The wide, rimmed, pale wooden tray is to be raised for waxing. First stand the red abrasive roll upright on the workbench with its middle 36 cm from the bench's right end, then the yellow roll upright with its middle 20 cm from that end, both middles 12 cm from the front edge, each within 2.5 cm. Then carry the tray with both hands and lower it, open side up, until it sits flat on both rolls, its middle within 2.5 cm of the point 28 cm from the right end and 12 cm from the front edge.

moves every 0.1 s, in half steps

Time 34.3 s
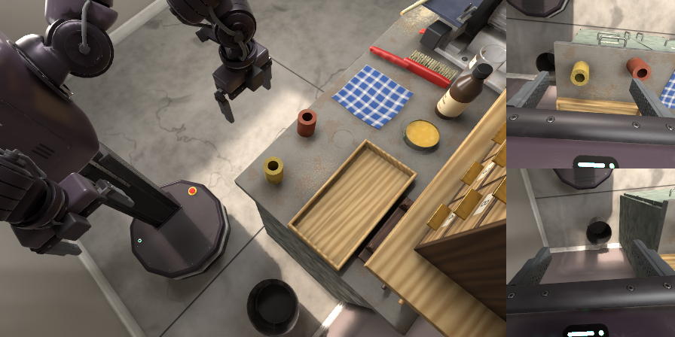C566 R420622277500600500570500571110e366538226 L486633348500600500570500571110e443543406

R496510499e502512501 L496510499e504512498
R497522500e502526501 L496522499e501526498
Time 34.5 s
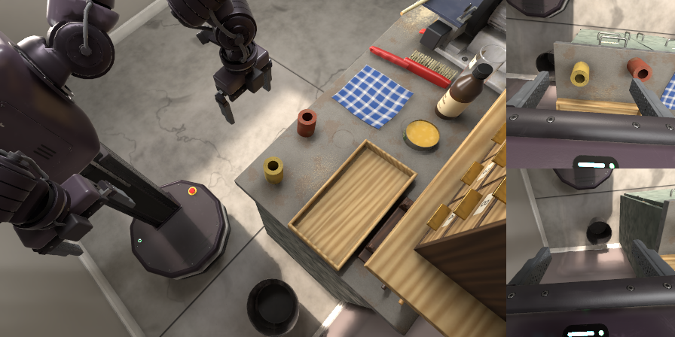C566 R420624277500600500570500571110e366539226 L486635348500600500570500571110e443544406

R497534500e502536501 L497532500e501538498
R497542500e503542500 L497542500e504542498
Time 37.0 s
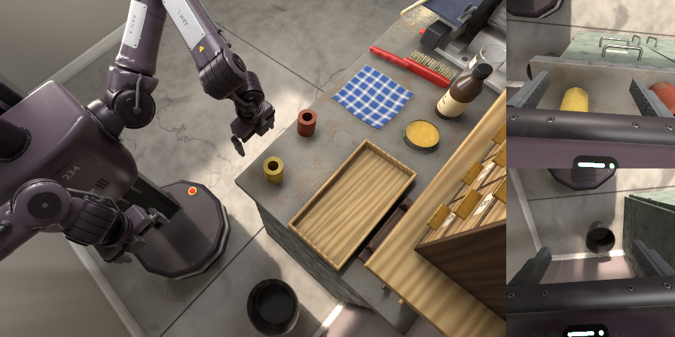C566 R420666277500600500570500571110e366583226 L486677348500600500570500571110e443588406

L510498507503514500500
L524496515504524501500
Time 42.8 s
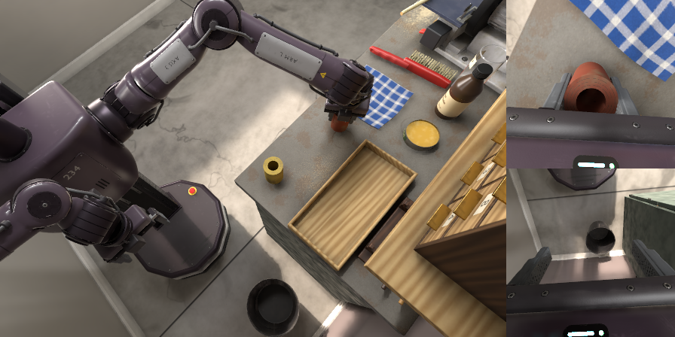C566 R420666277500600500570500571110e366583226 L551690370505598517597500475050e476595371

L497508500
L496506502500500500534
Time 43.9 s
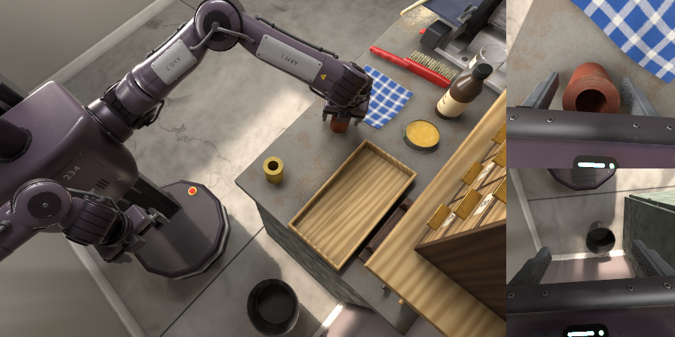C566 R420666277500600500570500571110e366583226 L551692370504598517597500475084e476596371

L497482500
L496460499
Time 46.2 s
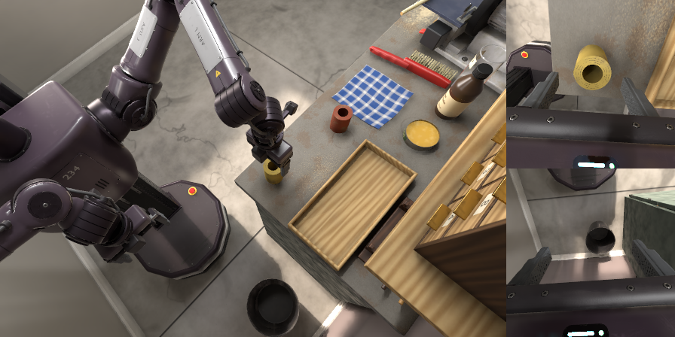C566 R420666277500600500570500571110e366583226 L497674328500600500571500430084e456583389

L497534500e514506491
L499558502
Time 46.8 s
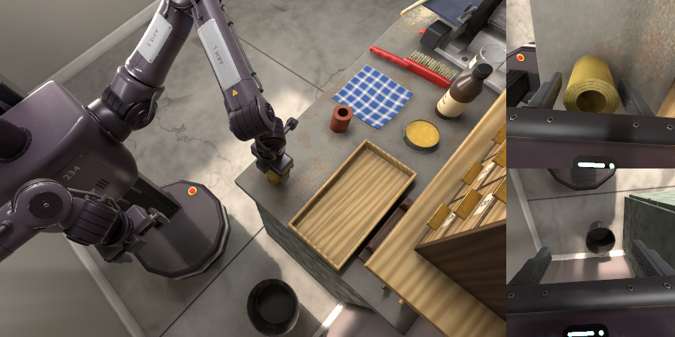C566 R420666277500600500570500571110e366583226 L497691328499600500571500430069e464588387

hold
hold
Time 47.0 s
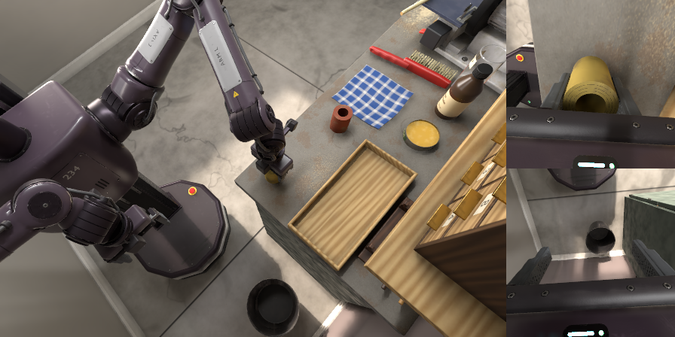C566 R420666277500600500570500571110e366583226 L497692328500600500571500430052e464588387

hold
L498498499
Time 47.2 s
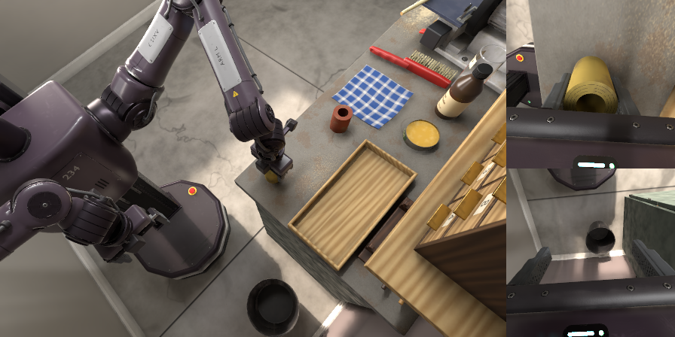C566 R420666277500600500570500571110e366583226 L497692328500600500571500430052e464588387

hold
L497498500501500498490
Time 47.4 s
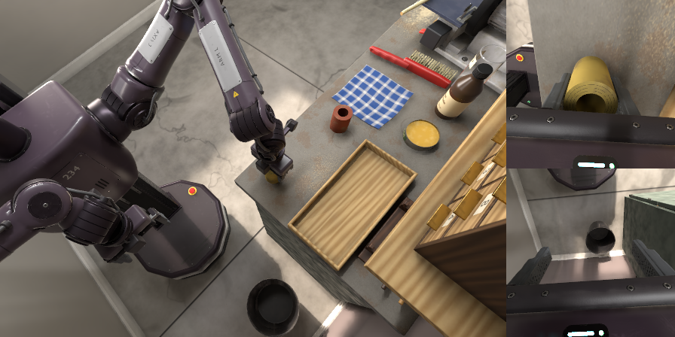C566 R420666277500600500570500571110e366583226 L497692328500600500571500430052e464588387

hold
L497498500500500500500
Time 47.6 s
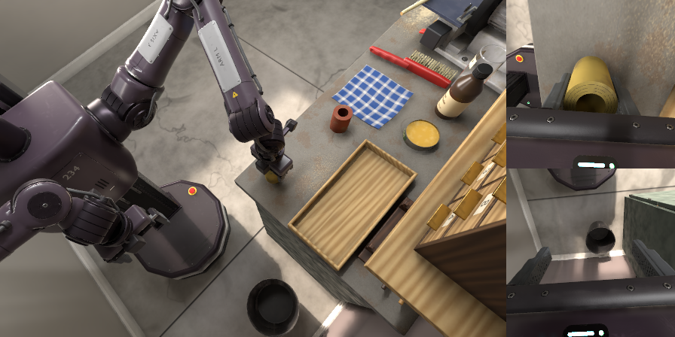C566 R420666277500600500570500571110e366583226 L497692328500600500571500430052e464588387

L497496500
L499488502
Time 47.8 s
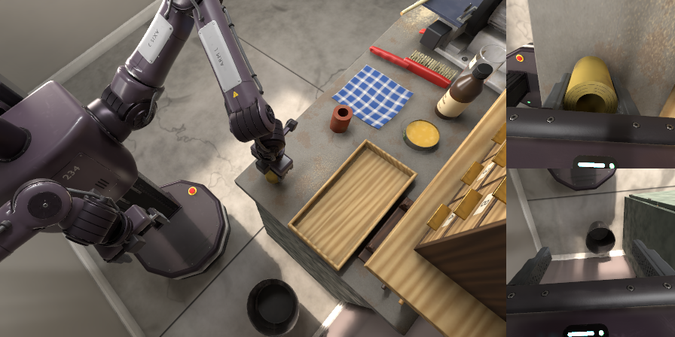C566 R420666277500600500570500571110e366583226 L497692328500600500571500430052e464588387

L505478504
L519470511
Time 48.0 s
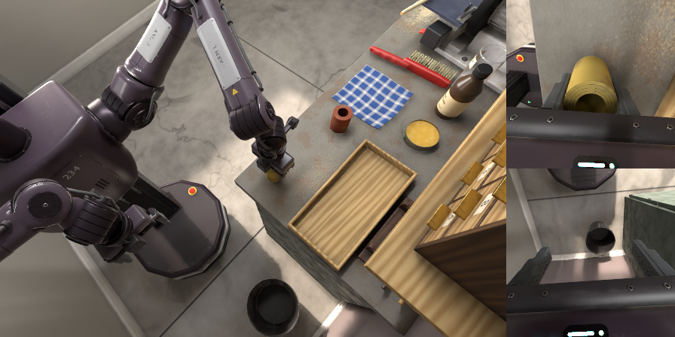C566 R420666277500600500570500571110e366583226 L498690328500600500571500430052e463588387

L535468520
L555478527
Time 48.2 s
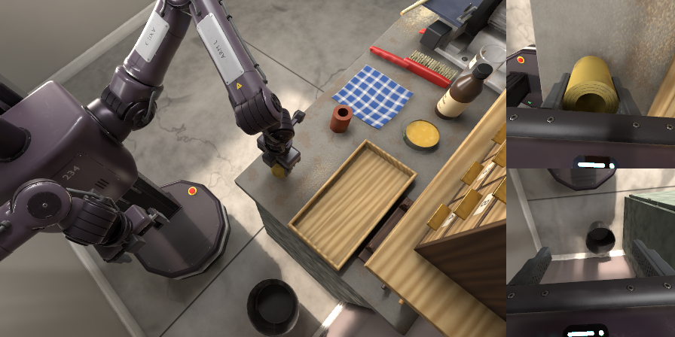C566 R420666277500600500570500571110e366583226 L504686331500600500571500430054e462587388

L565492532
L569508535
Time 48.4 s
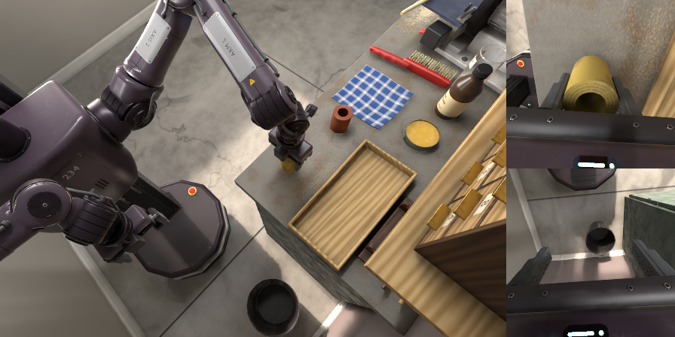C566 R420666277500600500570500571110e366583226 L511686335499600500571500430055e463586386

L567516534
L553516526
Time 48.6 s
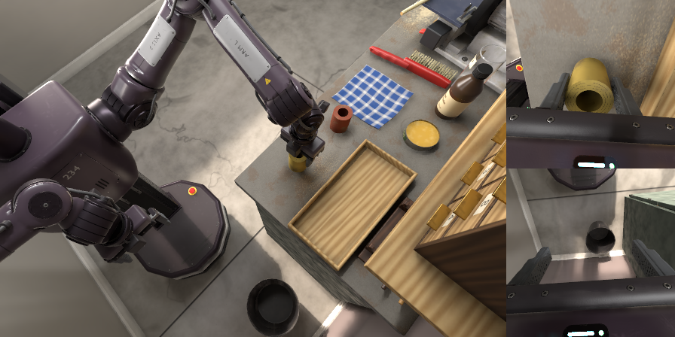C566 R420666277500600500570500571110e366583226 L517688338499600500571500430055e465588384

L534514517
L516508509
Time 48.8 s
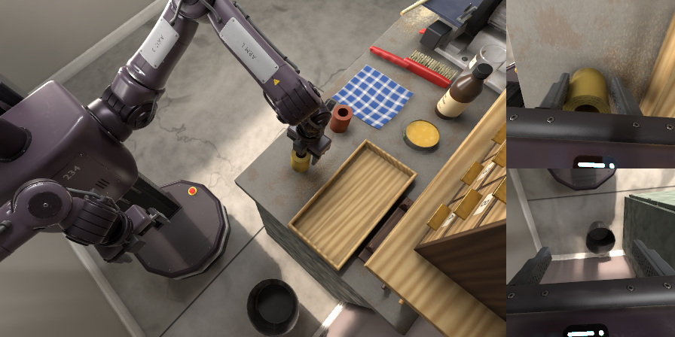C566 R420666277500600500570500571110e366583226 L522689340500600500571500430056e467589383

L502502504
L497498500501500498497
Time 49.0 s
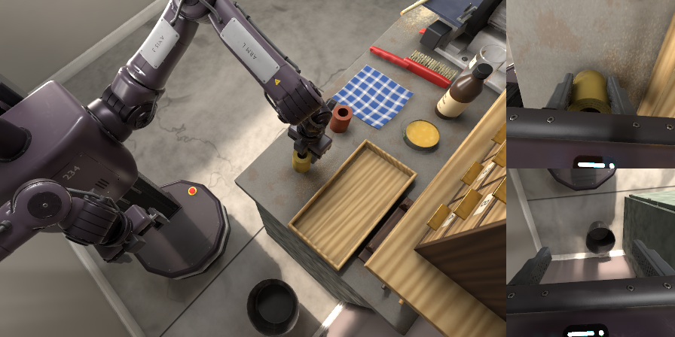C566 R420666277500600500570500571110e366583226 L523690340500600500571500430046e467589383

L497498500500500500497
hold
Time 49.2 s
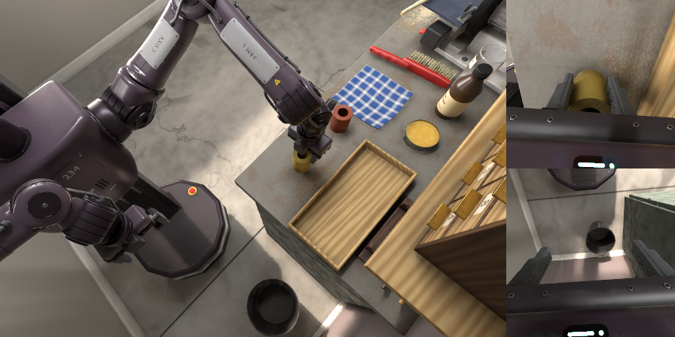C566 R420666277500600500570500571110e366583226 L523690340500600500571500430046e467589383

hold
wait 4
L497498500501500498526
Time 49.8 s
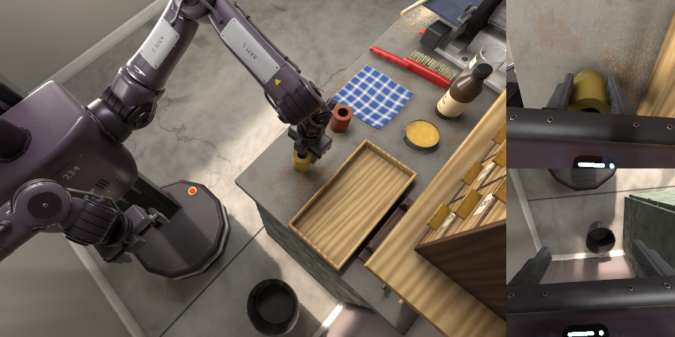C566 R420666277500600500570500571110e366583226 L523690340500600500571500430046e467589383

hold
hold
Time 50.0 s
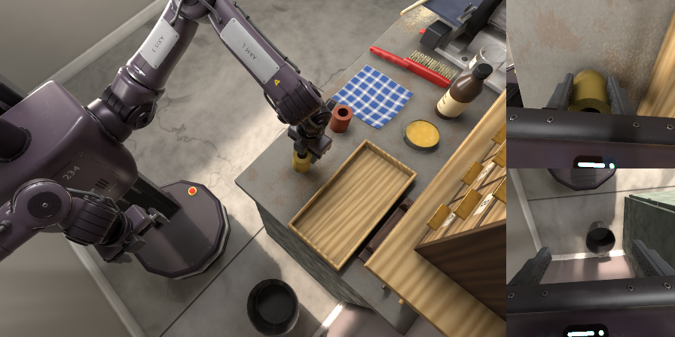C566 R420666277500600500570500571110e366583226 L523690340500600500571500430046e467589383

hold
hold
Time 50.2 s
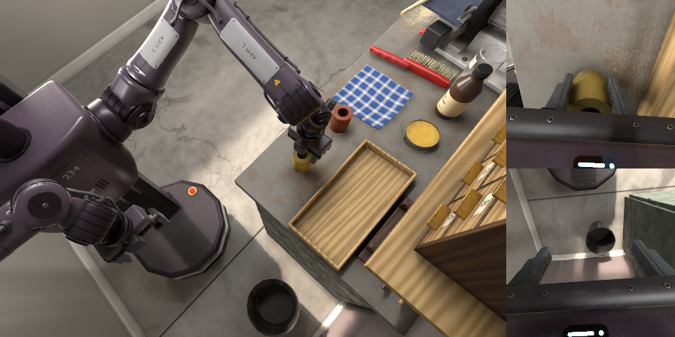C566 R420666277500600500570500571110e366583226 L523690340500600500571500430054e467589383

hold
hold
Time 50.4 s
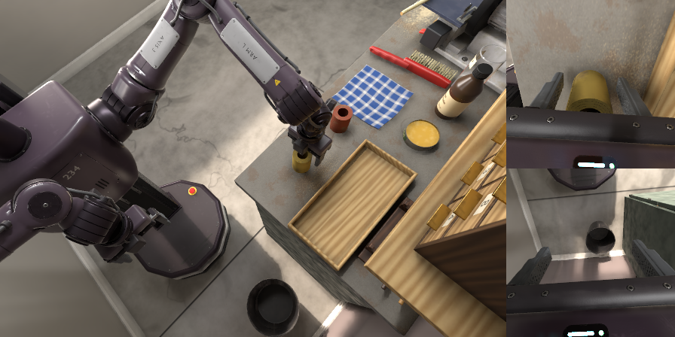C566 R420666277500600500570500571110e366583226 L523690340500600500571500430072e467589383

hold
L494500495
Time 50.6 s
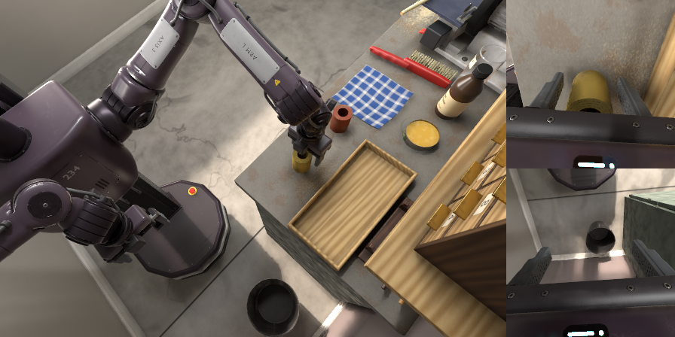C566 R420666277500600500570500571110e366583226 L523690340500600500571500430072e467589383

L487502491
L479504485
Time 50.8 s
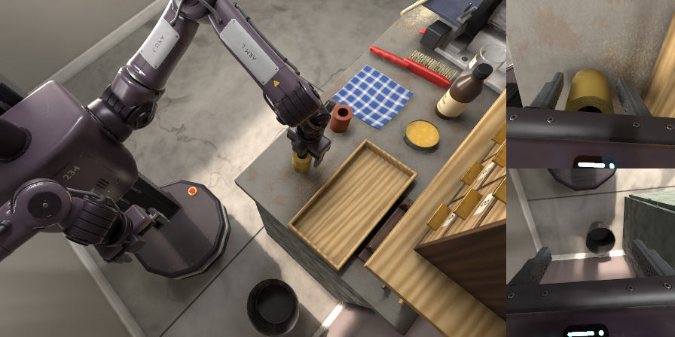C566 R420666277500600500570500571110e366583226 L522691339500600500571500430072e467589383

L475506480
L478506482
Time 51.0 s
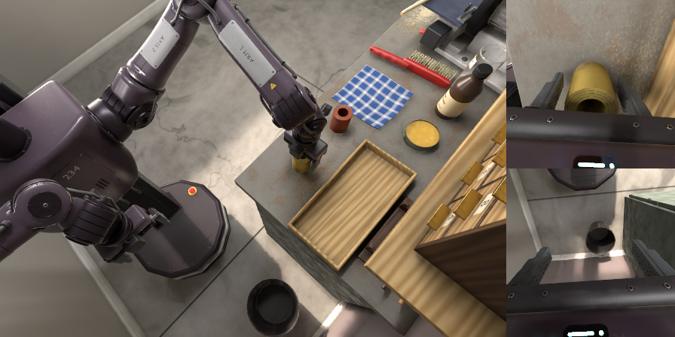C566 R420666277500600500570500571110e366583226 L519691337500600500571500430072e467589383

hold
hold
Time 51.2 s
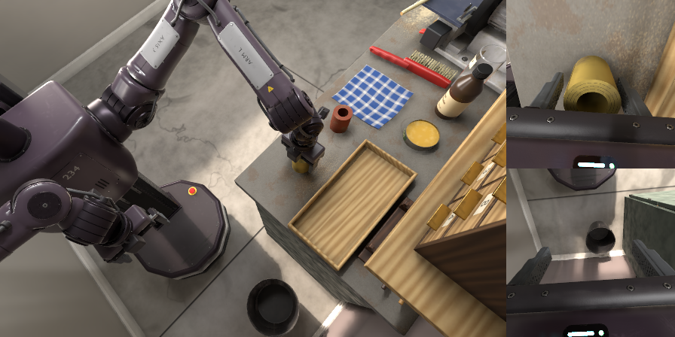C566 R420666277500600500570500571110e366583226 L518692336500600500571500430072e467589383

L497498500
hold
L497498500500500500472
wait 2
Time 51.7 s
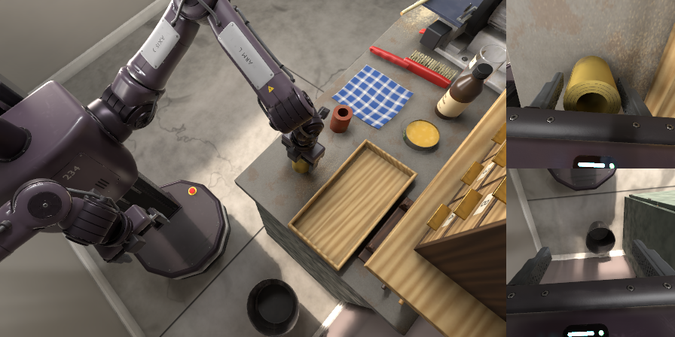C566 R420666277500600500570500571110e366583226 L518692336500600500571500430072e467589383

hold
hold
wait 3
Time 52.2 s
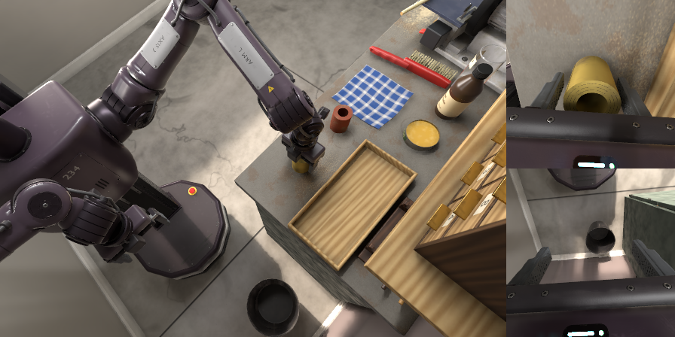C566 R420666277500600500570500571110e366583226 L518692336500600500571500430063e467589383

hold
hold
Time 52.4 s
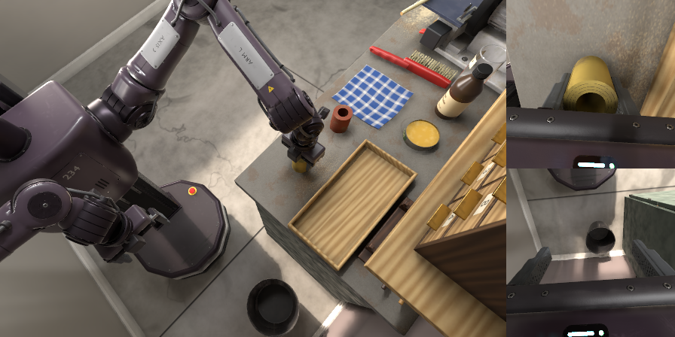C566 R420666277500600500570500571110e366583226 L518692336500600500571500430052e467589383

hold
hold
hold
L496498499500500500490
hold
hold
L497498500
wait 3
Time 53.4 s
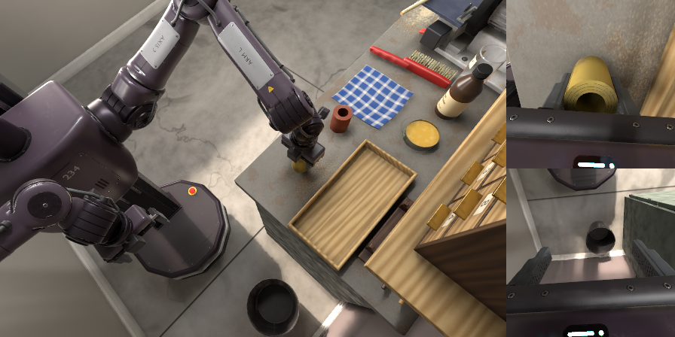C566 R420666277500600500570500571110e366583226 L518692336500600500571500430051e467589382

L499492502
L502486504
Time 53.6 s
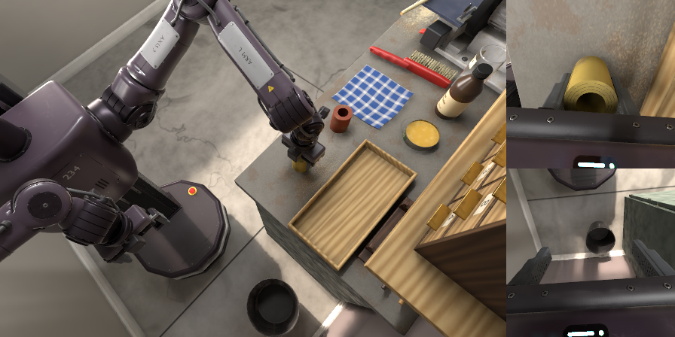C566 R420666277500600500570500571110e366583226 L518691336500600500571500430051e467589383

L509486511
L516492519
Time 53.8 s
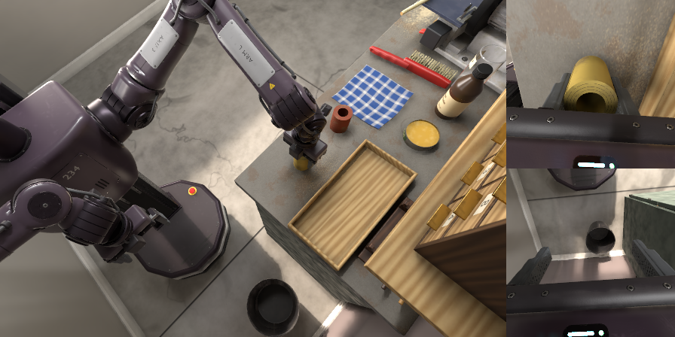C566 R420666277500600500570500571110e366583226 L519690337500600500571500430051e467589383

L518496520
L511496515
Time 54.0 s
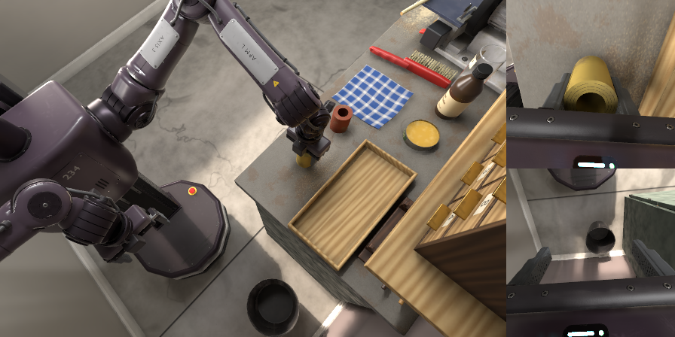C566 R420666277500600500570500571110e366583226 L522690339500600500571500430051e467589383

L504496508
hold
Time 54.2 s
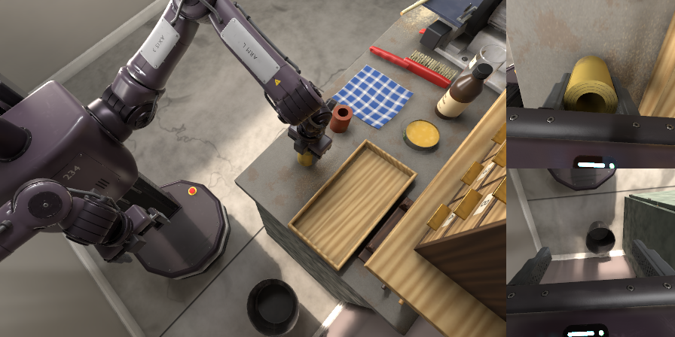C566 R420666277500600500570500571110e366583226 L523690340500600500571500430051e467589383

hold
hold
L497502500
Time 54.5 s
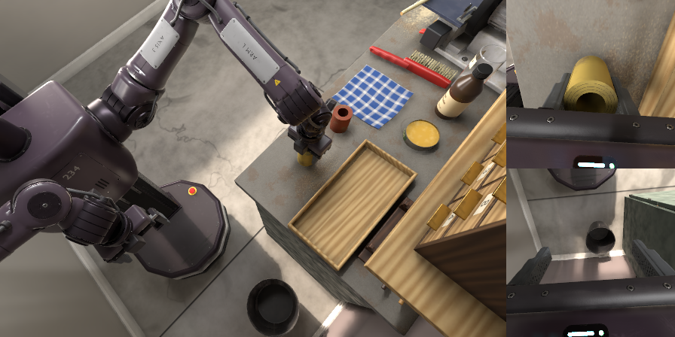C566 R420666277500600500570500571110e366583226 L522690340500600500571500430051e467589383

L497506500
L497508500
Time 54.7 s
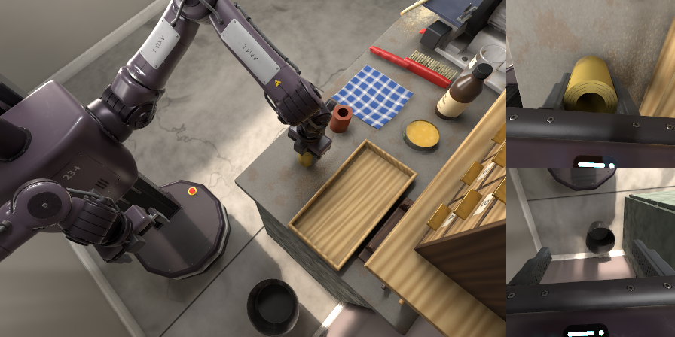C566 R420666277500600500570500571110e366583226 L523691340500600500571500430051e467589383

L497508500498500499534
hold
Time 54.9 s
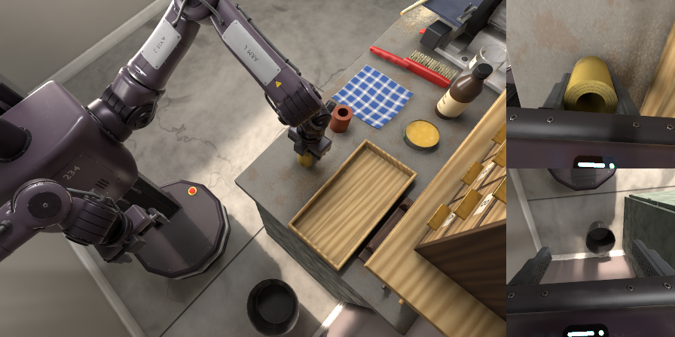C566 R420666277500600500570500571110e366583226 L523692340500600500571500430051e468590383

hold
hold
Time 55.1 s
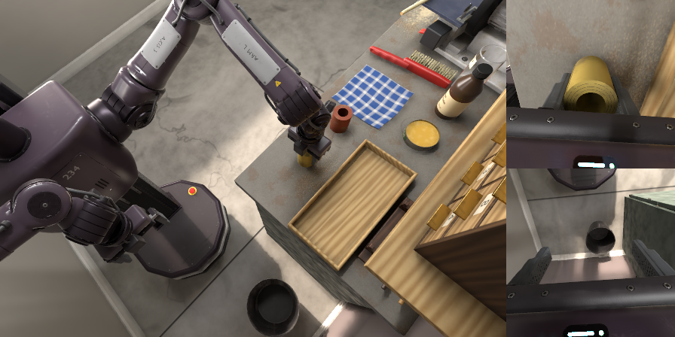C566 R420666277500600500570500571110e366583226 L523692340500600500571500430054e467590383

hold
hold
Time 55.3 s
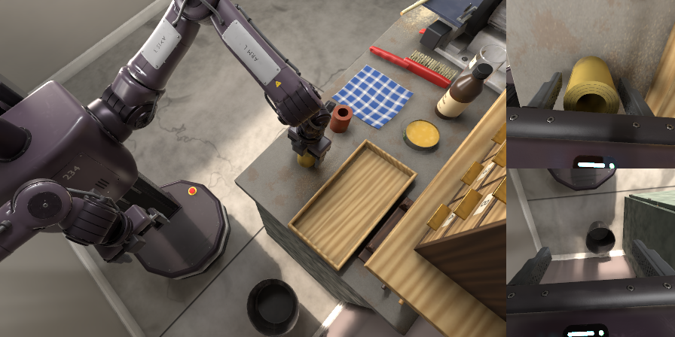C566 R420666277500600500570500571110e366583226 L523692340500600500571500430083e468590383

hold
hold
hold
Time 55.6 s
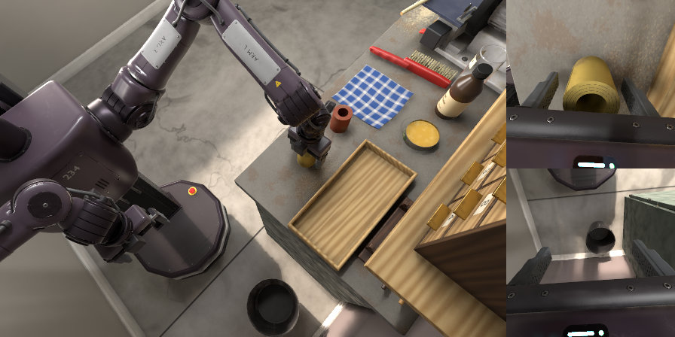C566 R420666277500600500570500571110e366583226 L523692340500600500571500430085e468590383

hold
R506502499505500494500e495502494 L497482500
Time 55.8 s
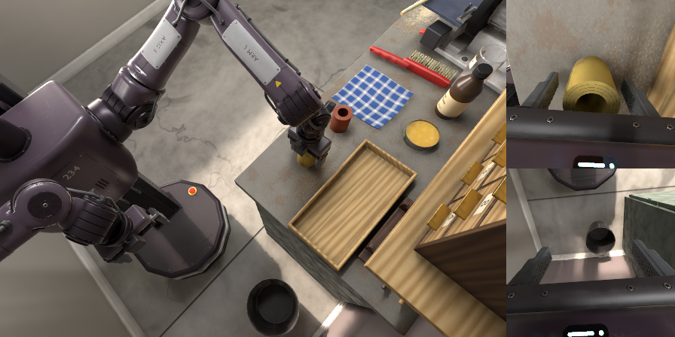C566 R420666277500600501570499571110e366583226 L523692340500600500571500430085e468590383

R517508500511502488500e485504487 L497460500
R532514501516502482500e480514476 L498434499
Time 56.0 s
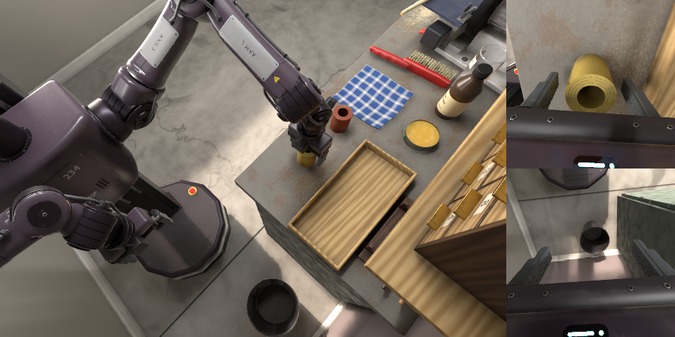C566 R423667277506600505571492570110e364583224 L523687340500600500571500430085e466588383

R546520498520502475500e482532463 L501418498503500500500e477462481
R558524498525502472500e487546453 L510428500505500496500
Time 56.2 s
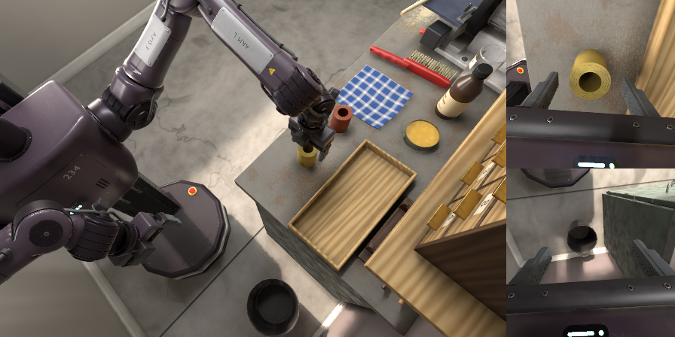C566 R427669277513599511570483569110e362586220 L523680340501600500571500430085e463584382

R564526497527502470500 L523450502506500495460
R566526498527502470500 L534478505507500493500e513498472
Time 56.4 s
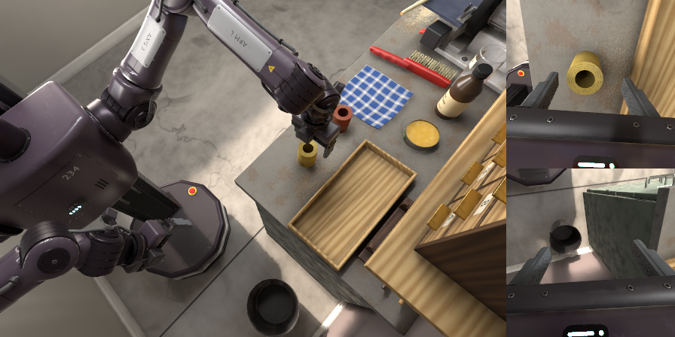C566 R435672276524595521568469566110e361592215 L526674340503600503571500430085e462581379

R567524499525504472500 L544492504509500491500e524510473
R567522499524504470500 L545498506509500491500e528516471
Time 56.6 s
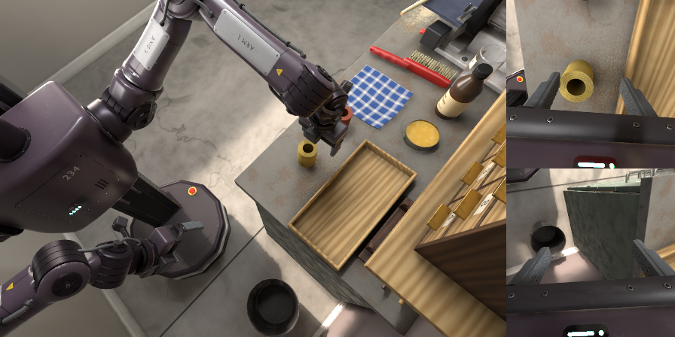C566 R444676276536588531564452560110e360598211 L532673341507600507571500430074e464582377

R566524498525502469460 L545498506509500491500
R564522497527502470460e494566471 L544498504510500490500
